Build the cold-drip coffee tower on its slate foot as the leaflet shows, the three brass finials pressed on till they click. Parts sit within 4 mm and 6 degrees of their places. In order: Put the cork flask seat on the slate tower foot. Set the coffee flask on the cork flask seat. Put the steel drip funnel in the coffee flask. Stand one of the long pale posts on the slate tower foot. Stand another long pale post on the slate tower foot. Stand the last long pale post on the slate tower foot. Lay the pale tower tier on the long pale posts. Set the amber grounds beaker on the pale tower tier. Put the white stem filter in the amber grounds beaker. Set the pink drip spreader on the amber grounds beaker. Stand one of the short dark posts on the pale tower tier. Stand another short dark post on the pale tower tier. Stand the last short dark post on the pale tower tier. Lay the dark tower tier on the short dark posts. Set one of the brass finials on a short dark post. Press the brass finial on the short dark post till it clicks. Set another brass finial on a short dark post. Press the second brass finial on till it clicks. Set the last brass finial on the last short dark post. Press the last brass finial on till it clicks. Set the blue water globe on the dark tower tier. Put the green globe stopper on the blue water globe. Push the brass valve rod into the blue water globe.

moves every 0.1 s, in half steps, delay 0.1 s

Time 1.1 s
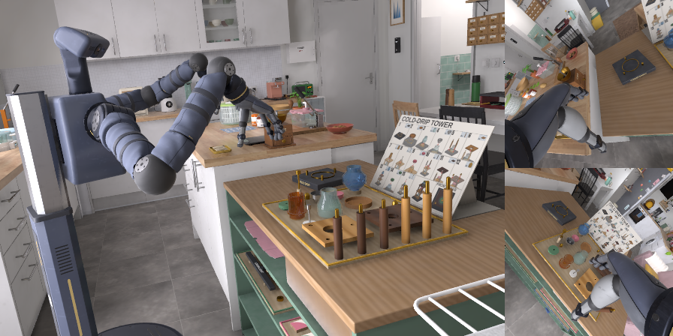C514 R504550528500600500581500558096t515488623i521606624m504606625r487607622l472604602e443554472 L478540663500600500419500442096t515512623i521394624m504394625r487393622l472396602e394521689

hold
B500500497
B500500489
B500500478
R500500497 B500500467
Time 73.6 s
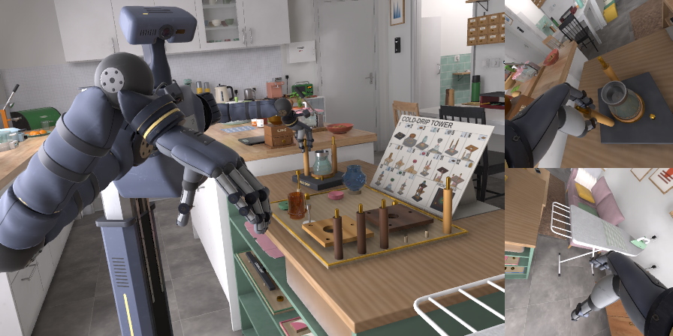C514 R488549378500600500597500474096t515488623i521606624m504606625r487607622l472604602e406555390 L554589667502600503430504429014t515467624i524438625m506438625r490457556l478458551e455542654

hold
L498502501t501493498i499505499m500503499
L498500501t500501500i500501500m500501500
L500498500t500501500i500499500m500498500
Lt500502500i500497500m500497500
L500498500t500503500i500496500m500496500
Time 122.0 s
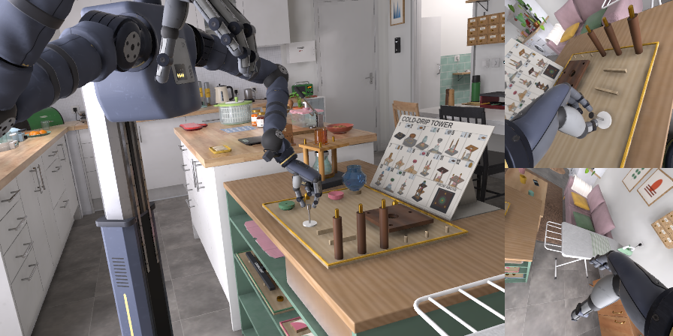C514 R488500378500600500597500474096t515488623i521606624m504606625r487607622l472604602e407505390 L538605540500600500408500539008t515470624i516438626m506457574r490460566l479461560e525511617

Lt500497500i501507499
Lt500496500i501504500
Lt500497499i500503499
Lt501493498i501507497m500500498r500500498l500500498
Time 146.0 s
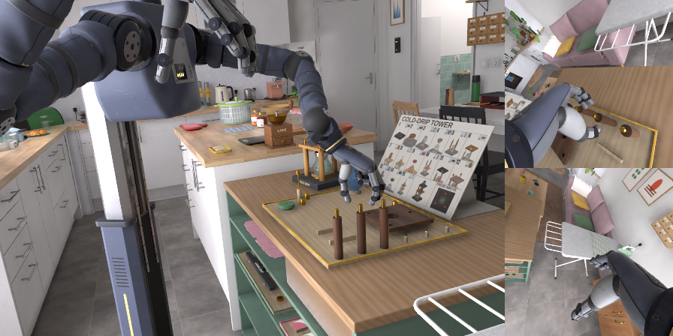C514 R488500378500600500597500474096t515488623i521606624m504606625r487607622l472604602e407505390 L564587487500600500410500543042t515482625i524426625m506426626r490460566l479461560e541503571

L500550500t499500500i500501500m500502500r500499500l500499500e491526486
L500538500t500490499i499507500m500507499r500500499l500500499
L500522500t499505502i500498501m500498501r500500501l500500501
L498510501t500503501
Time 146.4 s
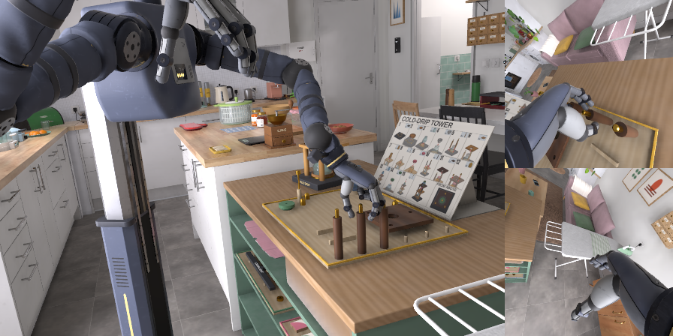C514 R488500378500600500597500474096t515488623i521606624m504606625r487607622l472604602e407505390 L564596486500600500410500543029t515475624i523430625m506430624r490460565l479461559e539509569

hold
hold
hold
Lt500495500i500506500m500504500
Lt500487500i500513500m500512500
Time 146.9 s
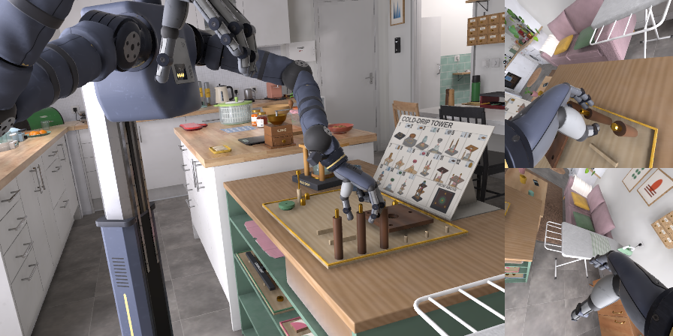C514 R488500378500600500597500474096t515488623i521606624m504606625r487607622l472604602e407505390 L564597487500600500410500543037t515479625i523427626m506427625r490460566l478460559e539510569

Li500513500m500512500
L500500500t500496499i500503499m500502499
Lt501492497i499504498m500502498r500500499l501500499
Lt502485495i499507497m499505497r500500497l501500497
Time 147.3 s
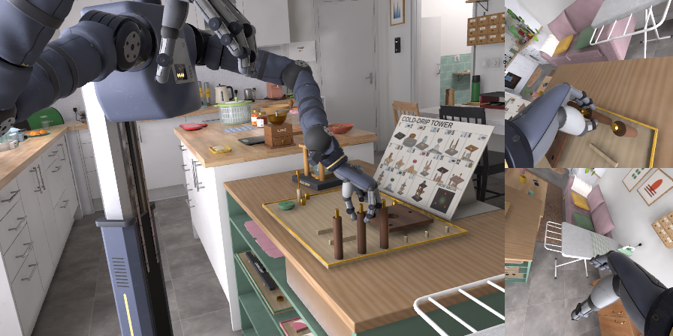C514 R488500378500600500597500474096t515488623i521606624m504606625r487607622l472604602e407505390 L564597487500600500410500543018t515470625i524438626m506437625r490460566l478460559e539510569

L500498500
L500488500t501491498i499507498m500504499r500500497
L501474502r500500497l500500498
L501456507t501491497l500500498
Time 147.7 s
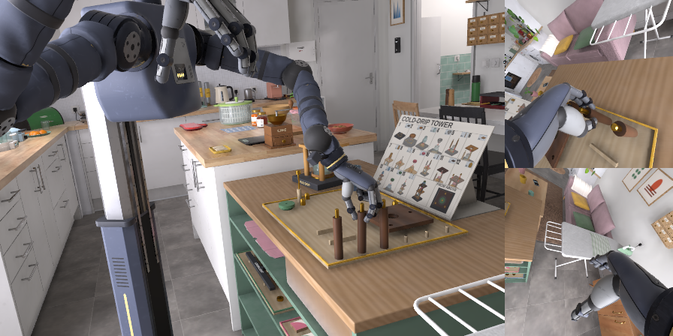C514 R488500378500600500597500474096t515488623i521606624m504606625r487607622l472604602e407505390 L564596487500600500410500543015t515467624i524437625m506437624r490460563l479460557e539510569

L502442521t501490497m500504498r500500497l500500498e515458530
L506440550500496500500t501489497r500500497l500499498
L509446579500492500500i499507498m500505498l500499498
L512454595498488501500t501487496i499508498m500506498r500499498l500499498
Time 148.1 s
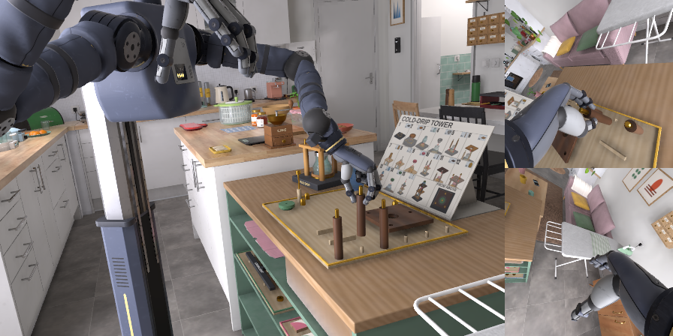C514 R488500378500600500597500474096t515488623i521606624m504606625r487607622l472604602e407505390 L565585492501600500409501542015t515467624i524438625m506437624r490460559l479460554e542502576

L511460600500486503500t501486495l500499498e492466590
L511466600501484502500t501485495i498509497m499507498r500499498e489462583
L511470600501484502500r499499499e482466584
L511472600500484500500r499499499e473476586
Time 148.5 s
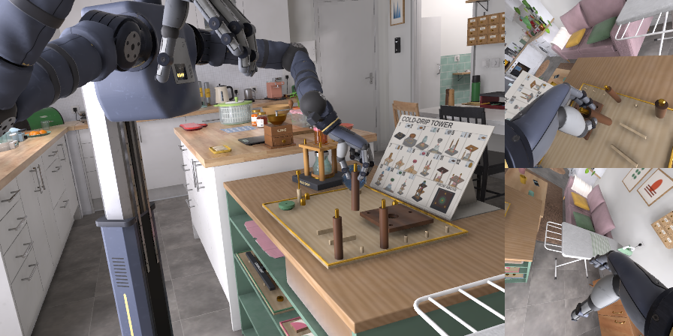C514 R488499378500600500597500474096t515488623i521606624m504606625r487607622l472604602e407505390 L567576513500600500405500533014t515467624i524438625m506437624r490459557l478459552e540495595

L513472602500482500500e467476585
L512474605501480502500e462478582
L512474605501480502500e458476577
L513476602500478500500e454478573
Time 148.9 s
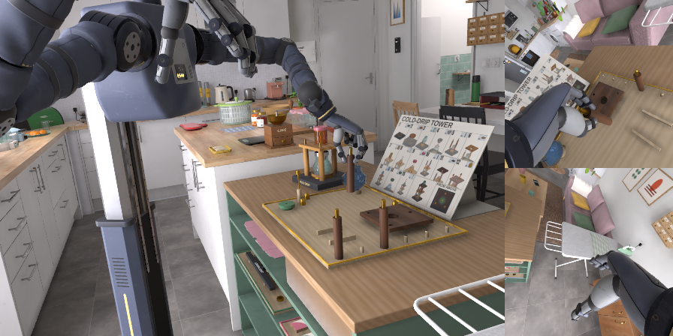C514 R488500378500600500597500474096t515488623i521606624m504606625r487607622l472604602e407505390 L569570535500600500402500519014t515467624i523438625m505438625r490458556l478458551e533490614

L513478602500478500500e450482568
L513478602503478500500e446486566
L511478603503478500500e444488561
L511478603500478500500e441482557
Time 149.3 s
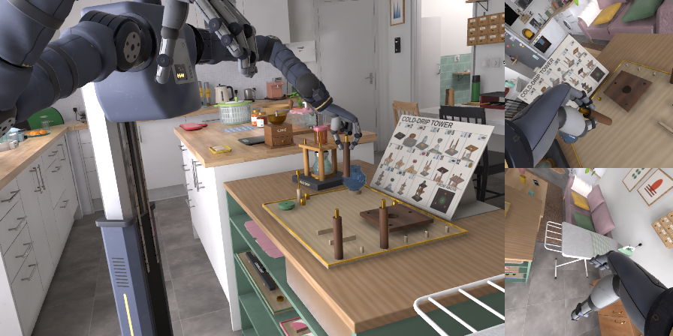C514 R488500378500600500597500474096t515488623i521606624m504606625r487607622l472604602e407505390 L572565558500600500400500503014t515467624i523438625m505438625r490458556l478458551e522486630

L512478605500476500500
L512480605500476500500
L514480603500476500500
L514478603500478500500
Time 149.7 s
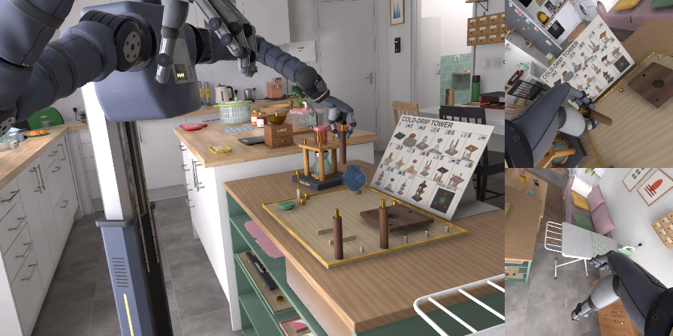C514 R488500378500600500597500474096t515488623i521606624m504606625r487607622l472604602e407505390 L574560581500600500401500486014t515467624i523438625m505438625r490458556l478458551e508483641

L514478603500478500500
L512480605503478500500t501486496m500507497r500499499
L511480603503478500500
L511480603500478500500
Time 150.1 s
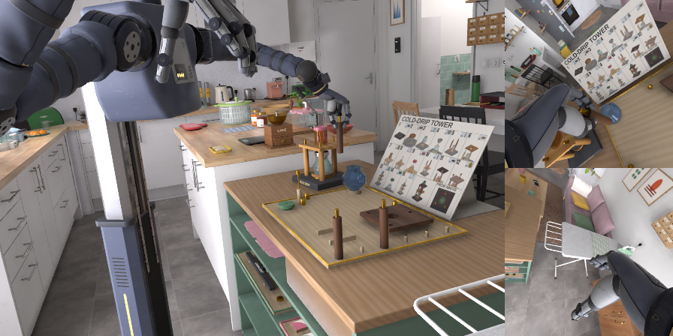C514 R488500378500600500597500474096t515488623i521606624m504606625r487607622l472604602e407505390 L577556603500600500405500469014t515467624i523438625m505438625r490458556l478458551e496482648

L514480603500480500500
L512482605500480500500
L512482605502480499500
L512484605502482499500
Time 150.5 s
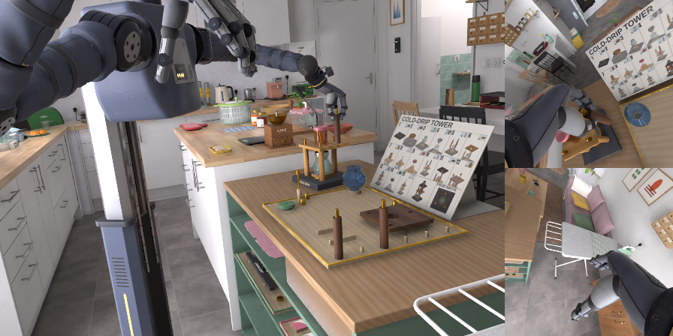C514 R488500378500600500597500474096t515488623i521606624m504606625r487607622l472604602e407505390 L580552626500600500411500455014t515467624i523438625m505438624r490457556l478458551e488482651

L512484605500484500500
L511488603500486500500
L511492600502488499500
L510498589502490499500
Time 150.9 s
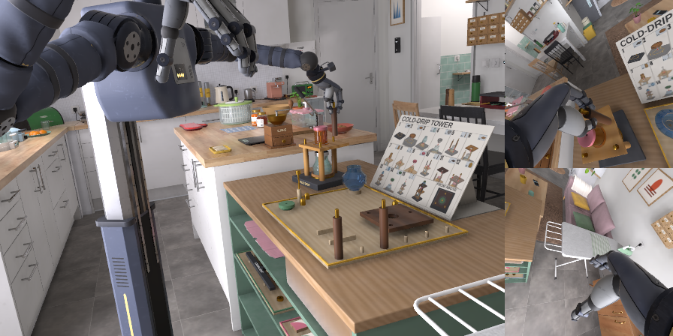C514 R488500378500600500597500474096t515488623i521606624m504606625r487607622l472604602e407505390 L582548649500600500417500444014t515467624i523438625m505438624r490457556l478458551e484482652

L509502573500492500500
L507508549
L505512527502498499500
L501508510
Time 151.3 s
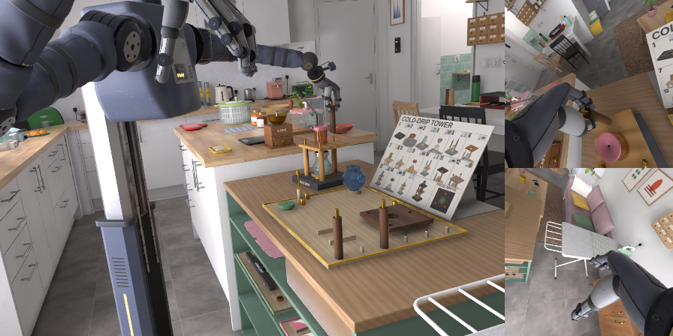C514 R488499378500600500597500474096t515488623i521606624m504606625r487607622l472604602e407505390 L584549665500600499420500439014t515467624i523438625m505438624r490457556l478458551e485482652

hold
hold
L500500500
hold
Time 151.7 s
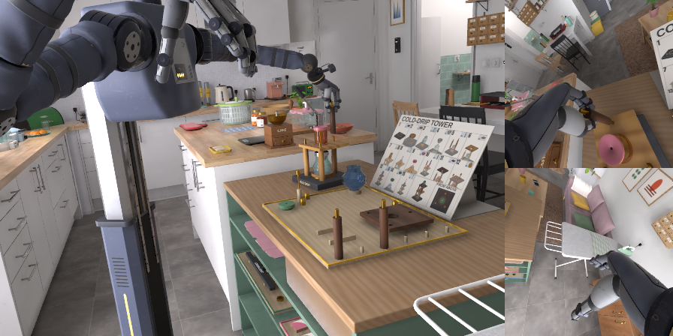C514 R488500378500600500597500474096t515488623i521606624m504606625r487607622l472604602e407505390 L584550666501600500421501439014t515467624i523438625m505438624r490457556l478458551e486482652

hold
Lt500485495i499508498m500508497
hold
hold
L499506498
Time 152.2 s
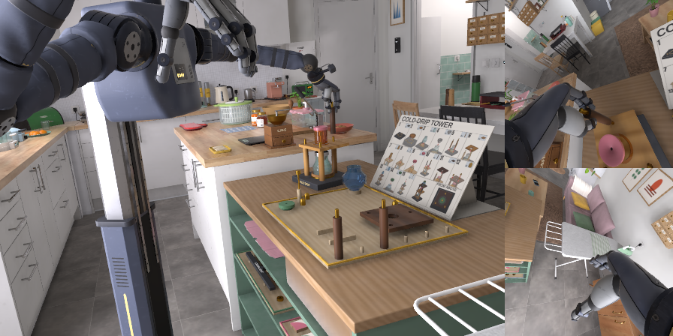C514 R488500378500600500597500474096t515488623i521606624m504606625r487607622l472604602e407505390 L584550666501600500421501439014t514467624i523439625m506438624r490457556l478458551e486482652

L499514496
L499514496501500502500
L500510497
L500508500
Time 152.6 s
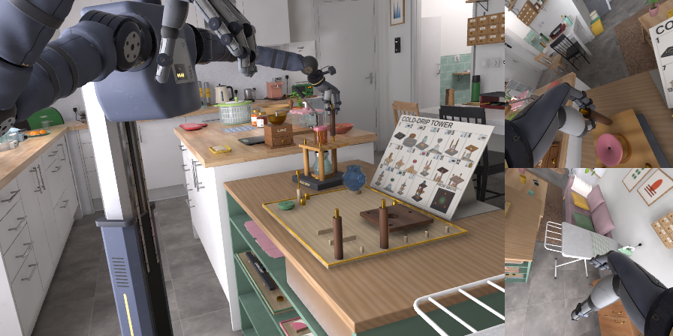C514 R488500378500600500597500474096t515488623i521606624m504606625r487607622l472604602e407505390 L584552666500600500421500439014t514467624i524439625m506438624r490457556l478458551e486482652

L498508501
L498508501
L498510501
L500510500
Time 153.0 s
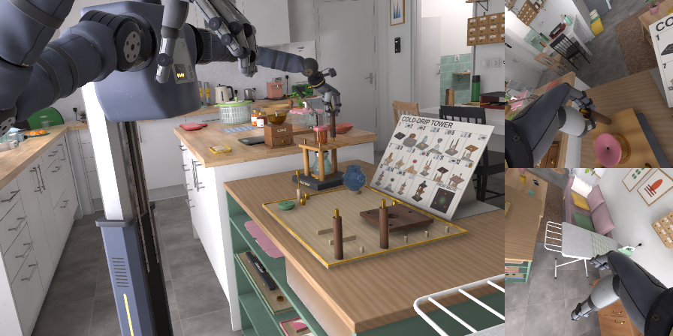C514 R488500378500600500597500474096t515488623i521606624m504606625r487607622l472604602e407505390 L584554666500600501421500439014t514467624i524439625m506438624r490457556l478458551e487482652

L500512500
L500514500
L500514500
L500512500
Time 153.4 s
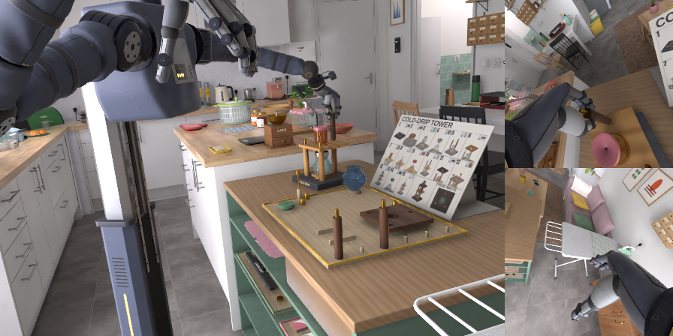C514 R488500378500600500597500474096t515488623i521606624m504606625r487607622l472604602e407505390 L584557666500600501421500439014t514467624i524439625m506438624r490457556l478458551e488482651

L500508500
L500504500
hold
hold
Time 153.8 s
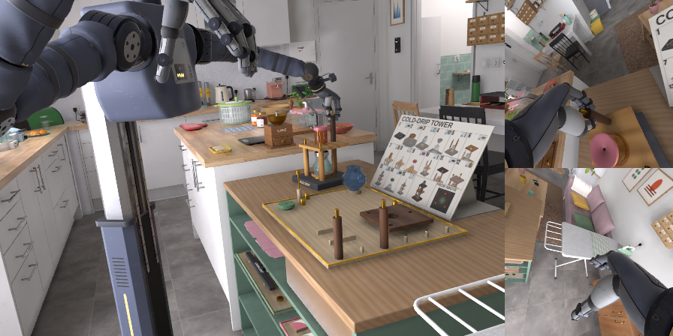C514 R488500378500600500597500474096t515488623i521606624m504606625r487607622l472604602e407505390 L584559666500600501421501439014t514467624i523439625m506438624r490457556l478458551e488483651

hold
L500502500t501493498i499504499m500504498
L500500500t501500500i500500501m500501500
L500498500t500501500i500498500m500498500
Lt500502500i500497500m500497500
L500498500t500503500i500496499m500496500
L500494500t500508500i500492500m500492501r500501502l500501502
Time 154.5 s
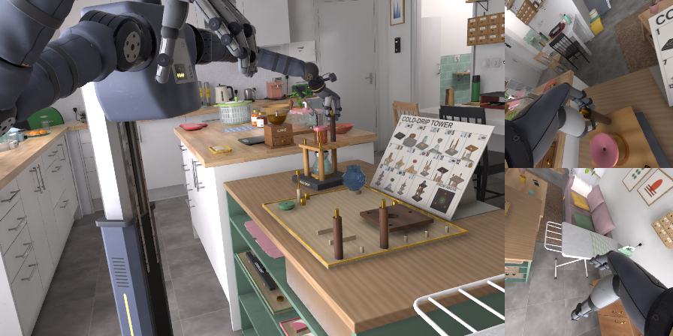C514 R488500378500600500597500474096t515488623i521606624m504606625r487607622l472604602e407505390 L584559666500600501421500439018t514470624i524437626m506436624r490457556l478458551e488483651

L500484500t500509500i500491500m500492501r500503503l500501504
L500474500t501507500r500502506l500501503
L500454500m501497500r500501504l501501505
L499440496
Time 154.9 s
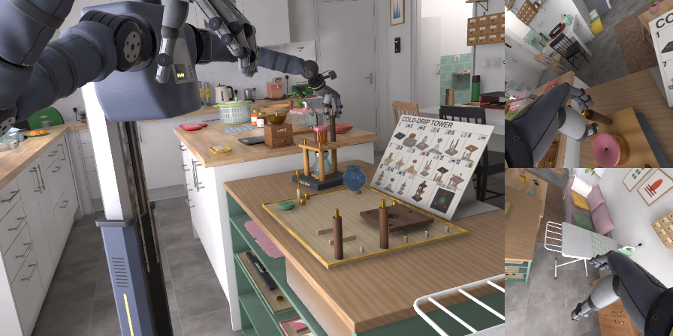C514 R488500378500600500597500474096t515488623i521606624m504606625r487607622l472604602e407505390 L584555666500600501421500439036t514478624i524427626m506428625r490460559l478460554e487482651

L497440466500502500500r500500502l501501504
L497454432500504500500r500500502l500500502
L498474410500508500500r500500502
L497494398498510501500r500500502l500500501
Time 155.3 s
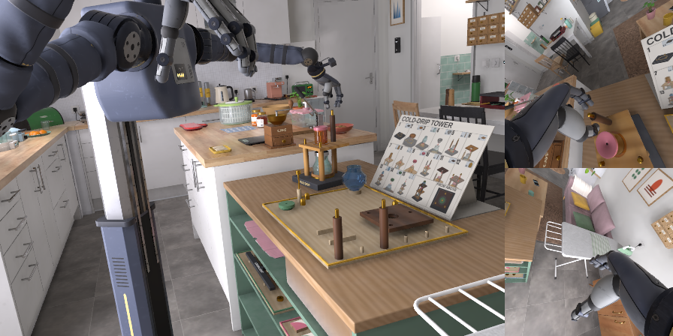C514 R488499378500600500597500474096t515488623i521606624m504606625r487607622l472604602e407505390 L584544659500600501420501440038t515480624i524426626m507427625r490460563l479461559e484481652

L498506395498512501500r500500502
L498512395500514500500r500500502
L498516395500516500500
L496516396498518501500
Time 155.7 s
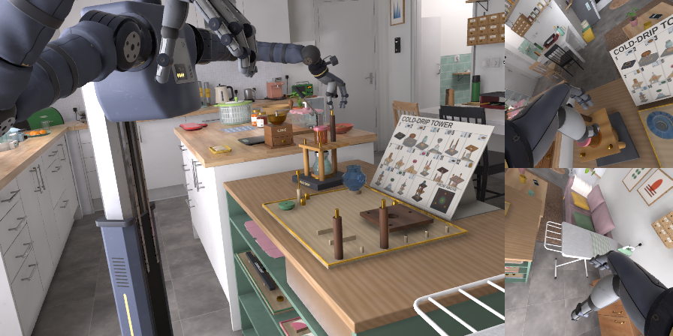C514 R488500378500600500597500474096t515488623i521606624m504606625r487607622l472604602e407505390 L583544636500600501415501447038t515480624i524426626m507427625r490460565l478461560e487481651

L496518396498518501500
L498520395500518500500
L498520395500520500500e544502481
L496520396498520501500e547500478
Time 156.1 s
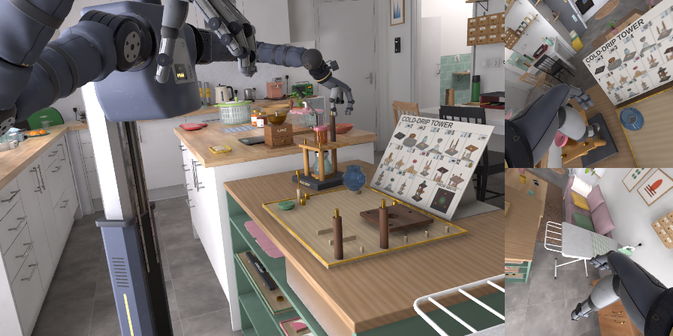C514 R488500378500600500597500474096t515488623i521606624m504606625r487607622l472604602e407505390 L583548613500600501409501459038t515480624i524426626m507427625r490460566l478461560e495483649

L496522396498522501500e551506473
L497522398500522500500e554510468
L497520398500522500500e554508465
L496522396498522501500e554506462
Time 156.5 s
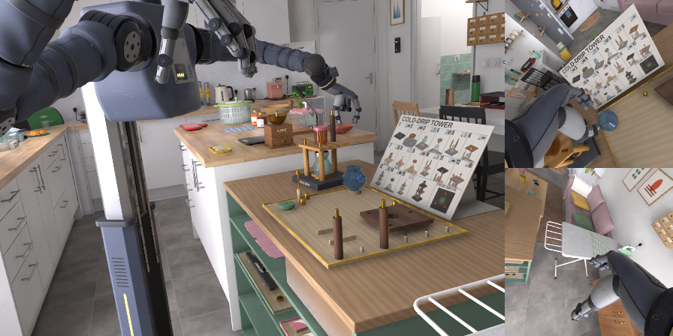C514 R488500378500600500597500474096t515488623i521606624m504606625r487607622l472604602e407505390 L582552591500600501403500474038t515480624i524426626m507427625r490460566l478461560e506484643

L496524396497522500500
L497522398499522498500
L496522399500520500500
L494524397500520500500
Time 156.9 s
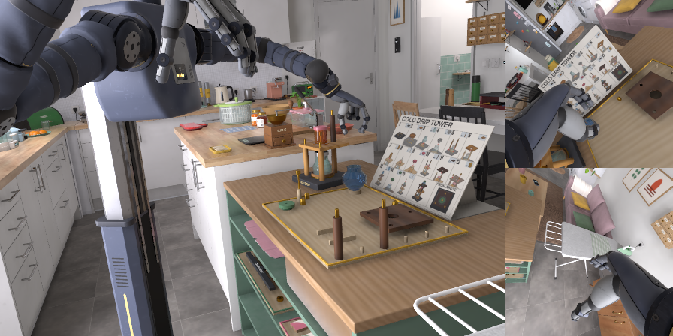C514 R488500378500600500597500474096t515488623i521606624m504606625r487607622l472604602e407505390 L582557568500600500400500491038t515480624i524426626m507427625r490460566l478461560e518486633

L496524396500522500500e552512438
L497524398500522500500
L497524398499520498500
L497526398497518500500
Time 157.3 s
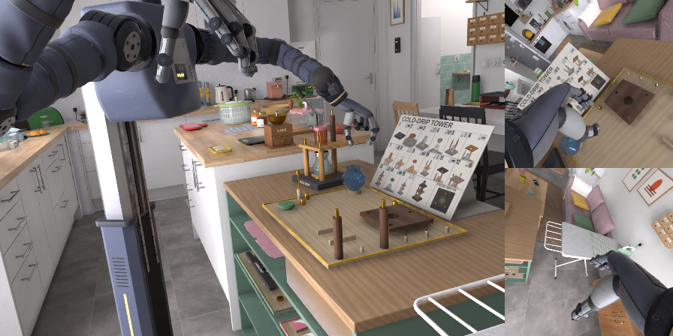C514 R488500378500600500597500474096t515488623i521606624m504606625r487607622l472604602e407505390 L581562545500600501400500507038t515480624i524426626m507427625r490460566l478461560e529490620

L497524398500518500500e536522425
L496526399500518500500e534516419
L496528399500516500500e528518419
L496530399499514498500e521526417
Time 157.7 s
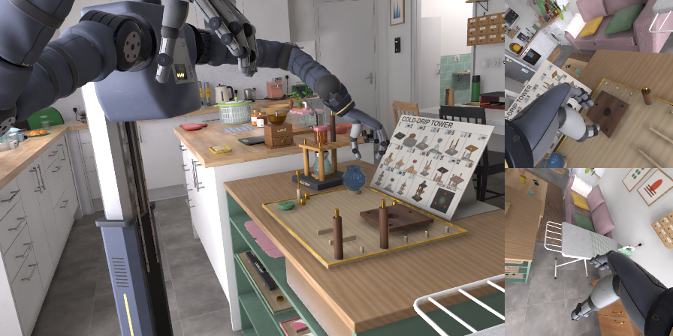C514 R488499378500600500597500474096t515488623i521606624m504606625r487607622l472604602e407505390 L581568523500600500402500521038t515480624i524426626m507427625r490460566l478461560e538495603

L497532400499514498500e516526416
L497532406500512500500e510524416
L497532419500510500500e503526426
L497532434499508498500e499522440
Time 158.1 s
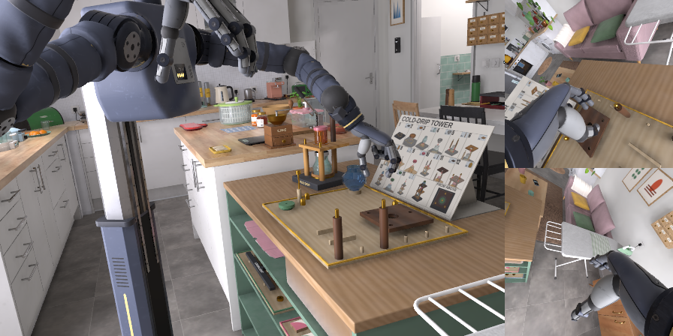C514 R488500378500600500597500474096t515488623i521606624m504606625r487607622l472604602e407505390 L580575501499600501405499531038t515480624i524426626m507427625r490460566l478461560e541500584

L498528460
L499520480
L499512493
hold
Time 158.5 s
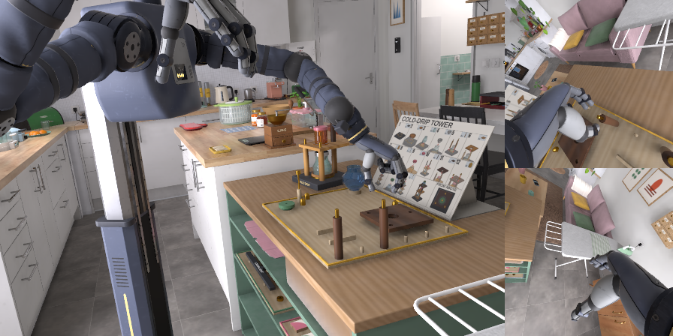C514 R488500378500600500597500474096t515488623i521606624m504606625r487607622l472604602e407505390 L580581491500600500406500534038t515480624i524426626m507427625r490460566l478461560e541504574

hold
hold
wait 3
L500508500
L500518500
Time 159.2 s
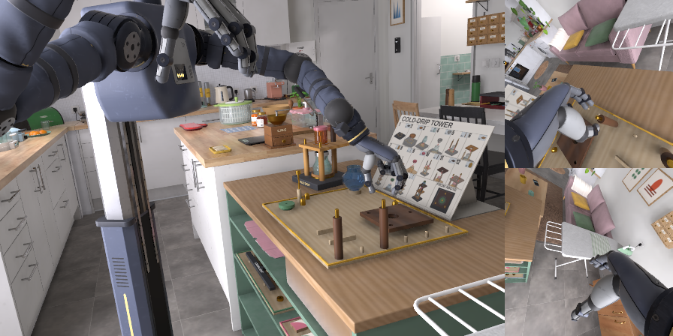C514 R488500378500600500597500474096t515488623i521606624m504606625r487607622l472604602e407505390 L580582491500600500406500534038t515480624i524426626m507427625r490460566l478461560e541505574

L500532500
L500544500
L500552500
L500550500
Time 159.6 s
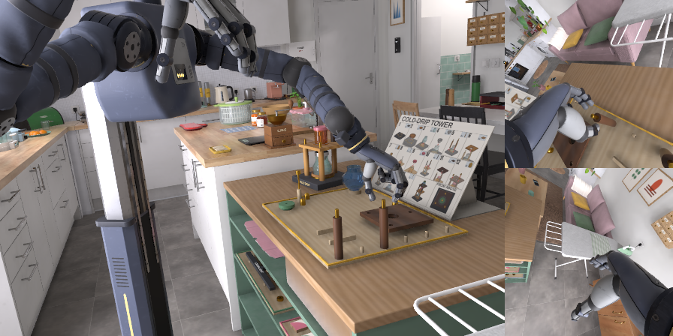C514 R488500378500600500597500474096t515488623i521606624m504606625r487607622l472604602e407505390 L580588491500600500406500534038t515480624i524426626m507427625r490460566l478461560e540509572

L498538501
L498522501e496508493
L501510502
hold
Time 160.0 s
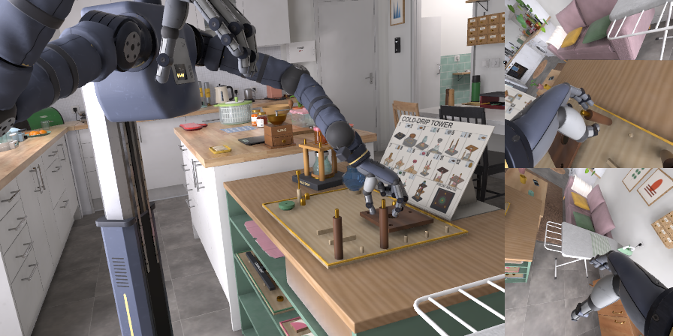C514 R488500378500600500597500474096t515488623i521606624m504606625r487607622l472604602e407505390 L580597491500600500406500534038t515480624i524426626m507427625r490460566l478461560e538513570

hold
hold
Lt500492500i500509500m500508500
Lt500488500i500513500m500512500
Lt500489500i500512500m500512500
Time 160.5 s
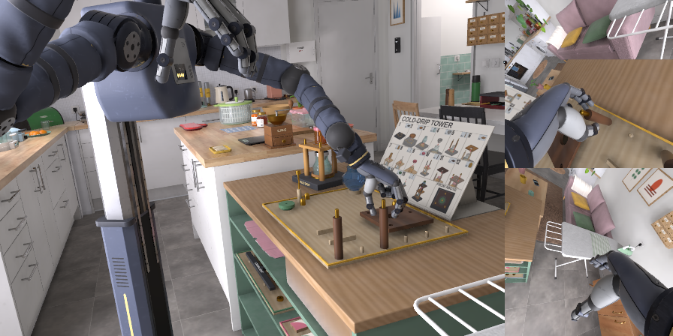C514 R488500378500600500597500474096t515488623i521606624m504606625r487607622l472604602e407505390 L580597491500600500406500534030t515476624i524431626m507431625r490460566l478461560e538513570

Lt500496500m500506500
Lt500501500i500502500m500501500
Lt501494498i499503499m500503498r500500499l501500499
Lt501486496i499506498m499505497r500500497l501500497
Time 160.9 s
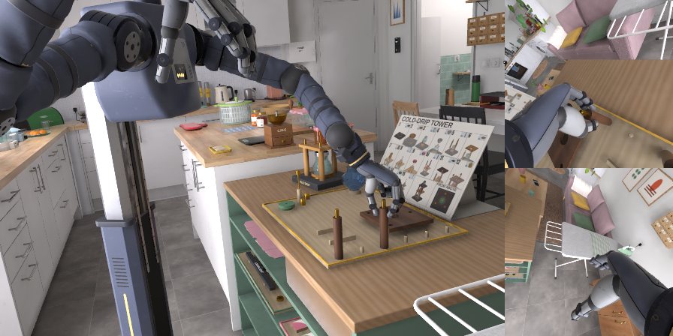C514 R488500378500600500597500474096t515488623i521606624m504606625r487607622l472604602e407505390 L580597491500600500406500534018t515471625i524439626m507438626r490460566l478461560e538513570

Lt502482494i499508497m499507496
L500494500t501484495r500500497l501500497
L500482500t501487496m500507498r500500497l501500498
L498464504t501490497i499506498m500506498l501500498
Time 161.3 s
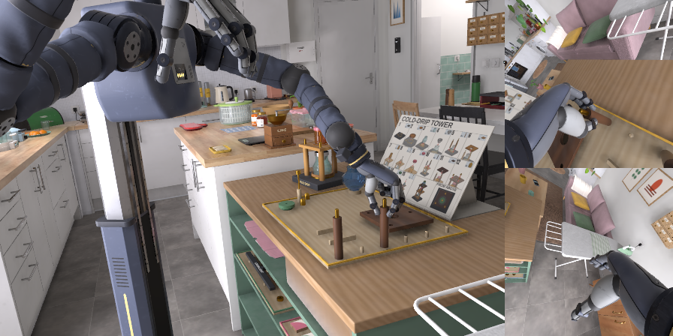C514 R488500378500600500597500474096t515488623i521606624m504606625r487607622l472604602e407505390 L580596491500600500406500534014t515468624i524440625m506438625r490460562l479461556e538513570

L498448513r500500497l500500498
L496442532500498500500l500500498e513462544
L492444562500494500500m500506498r500499497l500500498e510460568
L488450586500490500500t501488497l500499498e503462587
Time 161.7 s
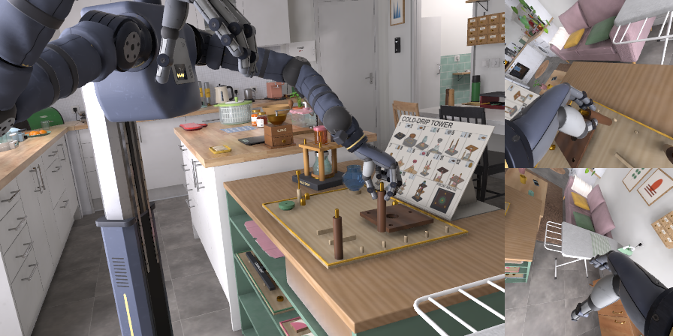C514 R488500378500600500597500474096t515488623i521606624m504606625r487607622l472604602e407505390 L579585496501600500405501533014t515469624i524440625m506438625r490460559l479461554e540507576

L488456597498488501500t501486496i498507498m500507497r500499498l500499498
L487464600500486503500t501485496m500508497r500499499
L486468601501484502500t501484495i498508497r500499499l500499499
L484470599500482500500r499499499e476474583
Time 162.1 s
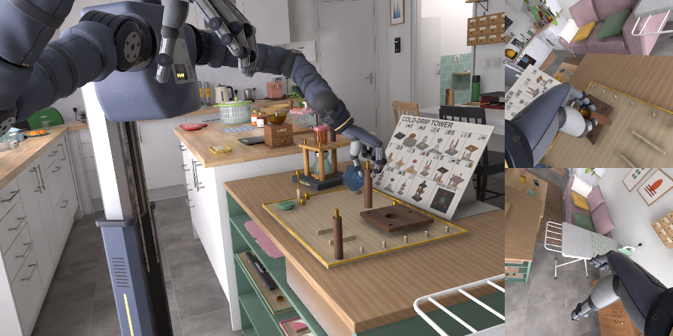C514 R488500378500600500597500474096t515488623i521606624m504606625r487607622l472604602e407505390 L576576517500600499403500523014t515469624i524440625m506439625r490459557l479460552e539501595

L487472600500480500500r499499499l500499499
L486474601501480502500
L484476602501480502500
L487476603501478502500e455476574
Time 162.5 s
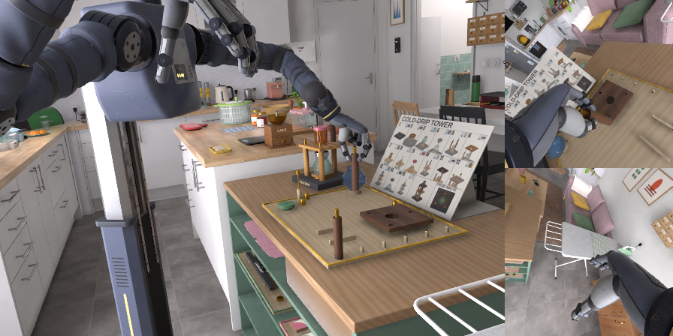C514 R488500378500600500597500474096t515488623i521606624m504606625r487607622l472604602e407505390 L573570538500600499400501509014t515468624i524440625m506438625r490458556l478458551e532496614

L487476603501478502500e452474570
L487476603500478500500e445478568
L486478601500476500500t501487496i499507498r500499500e440478566
L486478601501476502500t501489497i499506499m500507498
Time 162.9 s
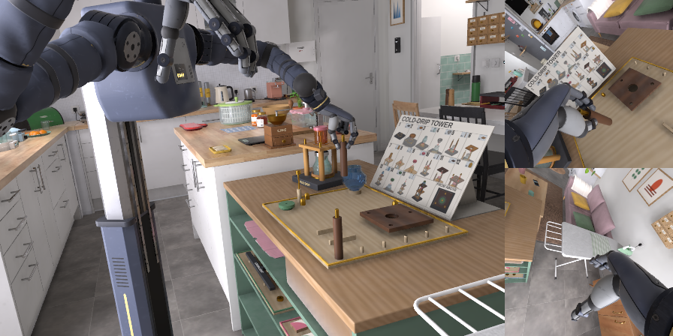C514 R488500378500600500597500474096t515488623i521606624m504606625r487607622l472604602e407505390 L570565561501600499400501492014t515468624i524440625m506438625r490458556l478458551e521491630

L486478601501476502500
L487478603500476500500m500506497
L487480603500476500500t501489497i499505498
L486480601500476500500m499506497
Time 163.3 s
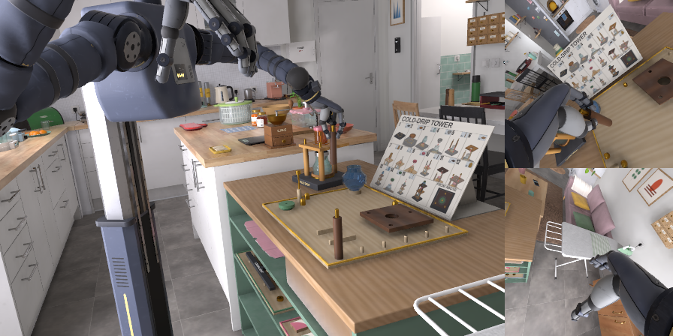C514 R488500378500600500597500474096t515488623i521606624m504606625r487607622l472604602e407505390 L567560583501600499404500474014t515469624i524441626m507438625r490457556l478458551e506487643

L486478601500476500500
L487478603501478502500
L487480603501478502500
L486480604502478499500
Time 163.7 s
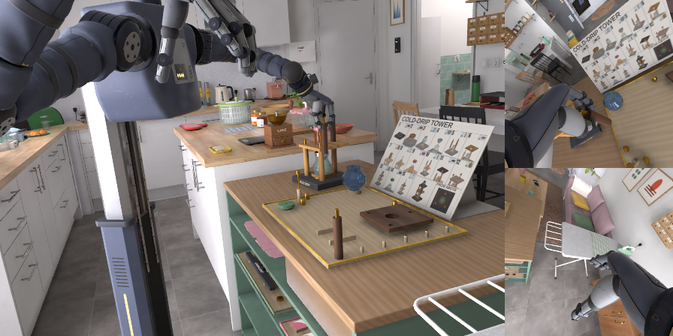C514 R488500378500600500597500474096t515488623i521606624m504606625r487607622l472604602e407505390 L563556605500600500410500457014t515469624i524440626m506438625r490457556l478458551e489483651

L486480604502478499500
L484482602501478502500e438492513
L487482603500480500500e441496511
L487484603500482500500e445498507
